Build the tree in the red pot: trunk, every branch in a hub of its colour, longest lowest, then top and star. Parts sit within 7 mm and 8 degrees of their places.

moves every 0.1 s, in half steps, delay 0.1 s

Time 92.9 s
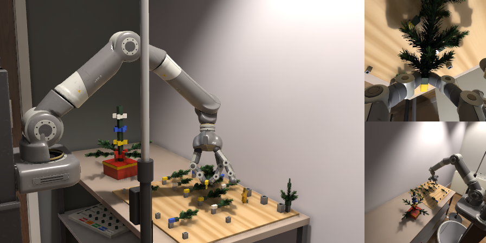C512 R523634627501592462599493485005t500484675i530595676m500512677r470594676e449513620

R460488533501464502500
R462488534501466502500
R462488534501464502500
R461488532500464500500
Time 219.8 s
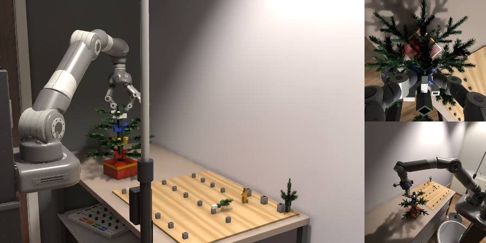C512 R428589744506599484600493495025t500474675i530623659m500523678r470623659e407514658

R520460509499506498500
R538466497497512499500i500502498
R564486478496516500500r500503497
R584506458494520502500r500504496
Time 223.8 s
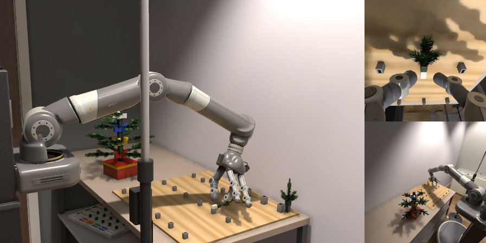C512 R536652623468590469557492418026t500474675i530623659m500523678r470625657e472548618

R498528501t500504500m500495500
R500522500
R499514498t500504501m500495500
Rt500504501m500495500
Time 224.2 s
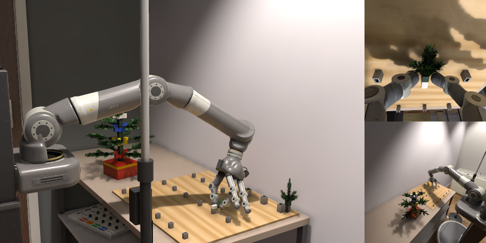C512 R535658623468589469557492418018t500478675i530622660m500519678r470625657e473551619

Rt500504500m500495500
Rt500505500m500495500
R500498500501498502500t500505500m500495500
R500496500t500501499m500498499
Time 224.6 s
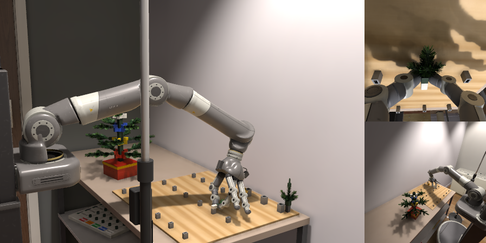C512 R535658623468589469557492419009t500482676i530622660m500515678r470625657e473552619

R500484500500500500500t500507497i500501499m500487494r500496503
R500468500t500515493i500497502m500476488r500493506
R501450502t500520491i500493505m500470484r500493506
R501440502i500492506r500492506
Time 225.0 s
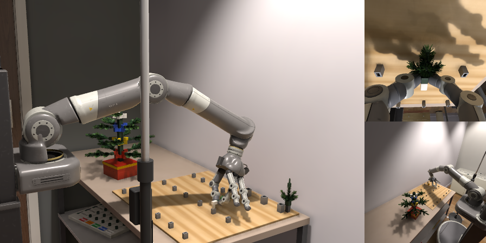C512 R535653623468589469558492419006t500483675i530618663m500512677r470620661e472549619

R500444500t500520491i500495504r500492506
R500456500i500498501m500471484r500492506
R500476500r500492505
Rr500492505
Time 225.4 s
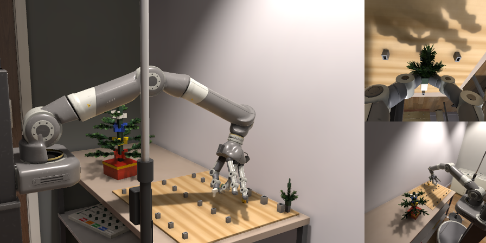C512 R536642623468590469558492419005t500484675i530607671m500512677r470611668e470543618

Ri500502498r500492505
Rr500492505
R498498501r500492504
R490492514500502500500
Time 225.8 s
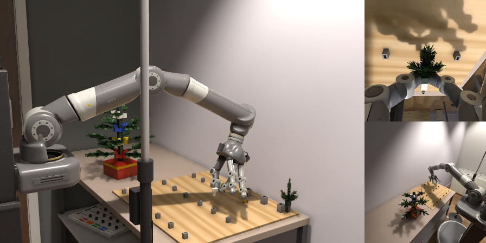C512 R535642623468589469558492419005t500484675i530602674m500512677r470601674e470543619

R478482528500506500500
R461470547500508500500r500497501
R449460561502510499500e471452514
R445456569502512499500e469452515
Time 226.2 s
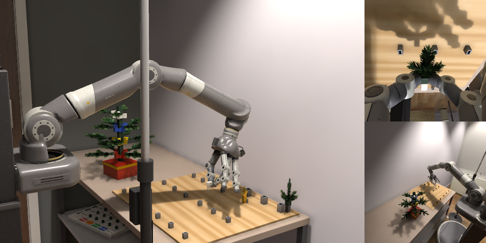C512 R529637631467590471554492416005t500484675i530602674m500512677r470596676e467538621

R443456567500512500500e467456519
R443456570500512500500e466460522
R441454571500512500500
R441454571501512502500
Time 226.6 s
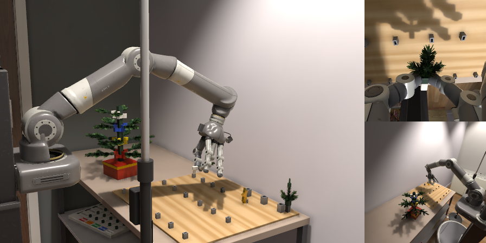C512 R516627647465590474546492411005t500484675i530602674m500512677r470595676e459527625

R443456570501512502500
R443456570500512500500
R443454570500512500500
R443454570501512502500
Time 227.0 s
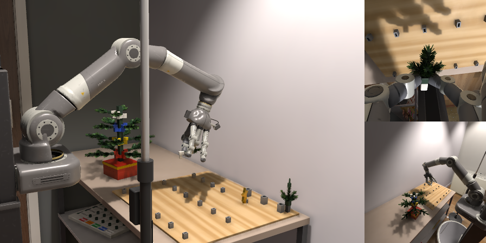C512 R503617663464590478537492408005t500484675i530602674m500512677r470595676e450520629

R443456570501512502500
R441456571500512500500
R443454570500512500500
R443456570500512500500
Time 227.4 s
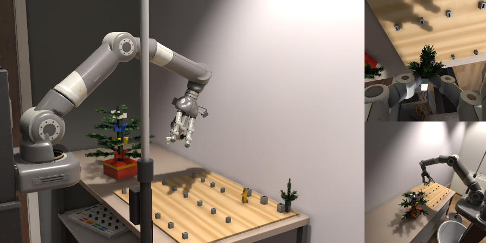C512 R490606679462591481528492404005t500484675i530602674m500512677r470595676e443515633

R446456571502512499500
R443456570503512501500e476490511
R443454570501512502500e479494511
R443454570500512500500e478494517
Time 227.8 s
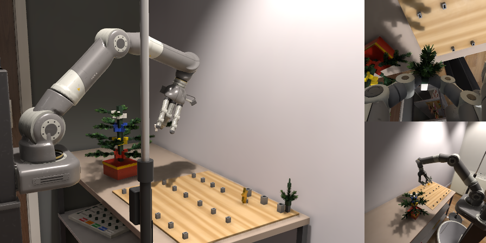C512 R477596695461591486519493402005t500484675i530602674m500512677r470595676e436512637

R441456571500512500500
R442458568500512500500
R443458567500512500500
R443462567502512499500
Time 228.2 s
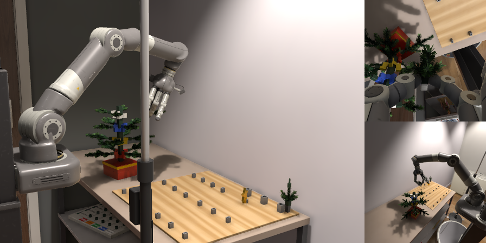C512 R464586710460591489510492401005t500484675i530602674m500512677r470595676e430511641

R444466565503512501500
R444474560501510502500
R443484556500510500500
R443498548500508500500
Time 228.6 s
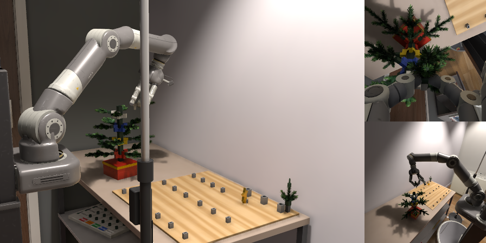C512 R451580725459591492501492400005t500484675i530602674m500512677r470595676e425512647

R447512536502506499500
R463524519
R475524506
R488516500
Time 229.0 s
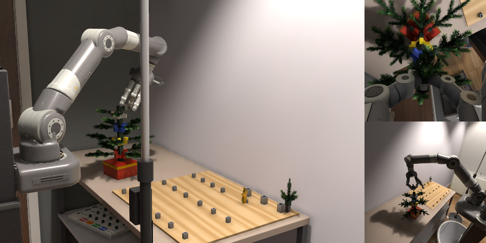C512 R441583732460591494497492400005t500484675i530602674m500512677r470595676e420512650

hold
hold
hold
R500504500
R498510501
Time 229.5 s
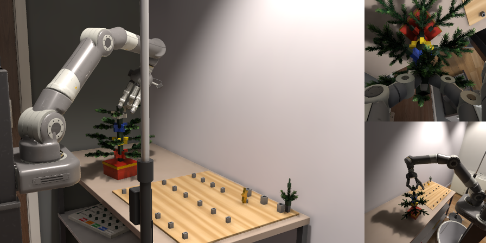C512 R440584732460591494497493400005t500484675i530602674m500512677r470595676e420511649

R500512500
R500512500499502498500
R500514500501502497500
R500516500501500497500
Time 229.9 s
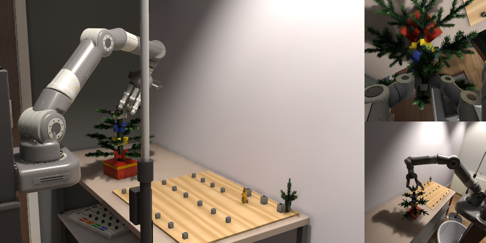C512 R440587732460592494497492400005t500484675i530602674m500512677r470595676e420512650

R499514498500500496500
R500514500500500496500
R497508499
hold
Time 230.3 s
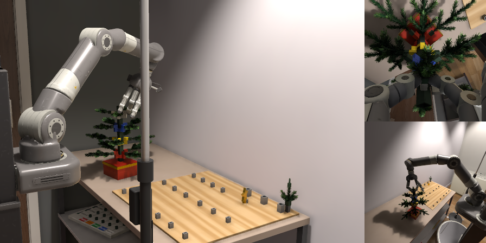C512 R439590732463593494496493400005t500484675i530602674m500512677r470595676e419511650

R500500500
hold
Rt500515493i500505497m500477489
R500498500t500505498i500502499m500492497
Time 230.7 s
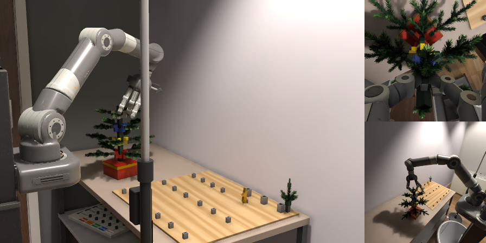C512 R439591732463593494496493400005t500484675i530602674m500512677r470595676e418511650

Rt500499500i500501500m500501500
Rt500498500m500502500
Rt500497500m500503500
Rt500496500i500498501m500503500
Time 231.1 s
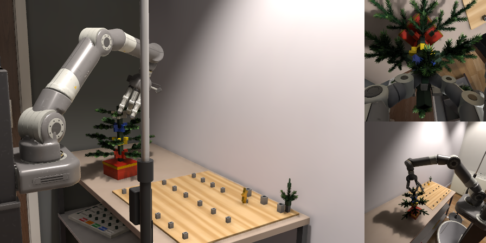C512 R439590732463593494496493400009t500482676i530602674m500515678r470595676e418511650

Rt500492500i500511493m500508500r500514493
Rt500494500i500514491r500520489
Ri500512492r500522486
Ri500507495r500515489
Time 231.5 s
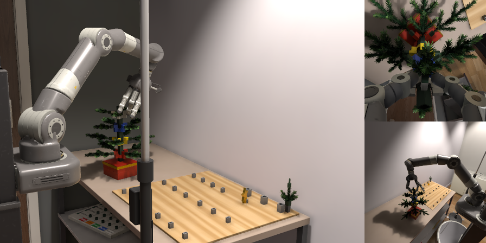C512 R439590732463593494496493400022t500476676i530610669m500521678r470606671e418511650

Rt500497500i500505496m500503500r500511491
Ri500505496
R506488498i500505496r500504497
R515470497i500505496r500502498
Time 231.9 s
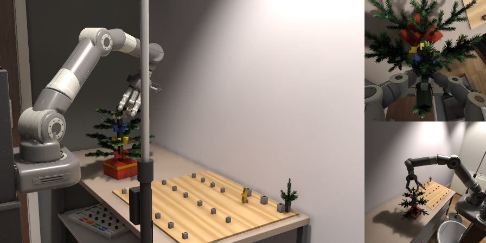C512 R439590732463593494496493400028t500473676i530616664m500525678r470622659e418511650

R527454487501494497500i500505495
R542442468500482496500i500505495
R548446453500474496500
R546464442501468494500i500503497
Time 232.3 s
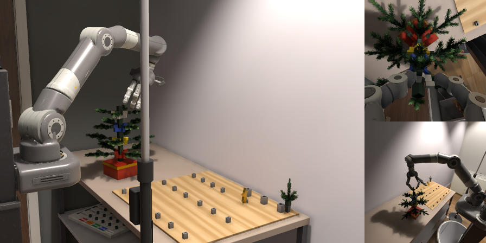C512 R445581728465593492503493400030t500472676i530620661m500525678r470624657e420510648

R542478435500464493500
R535488432500462493500i500503497
R533494433500462493500i500503497
R533498436502464492500i500503497
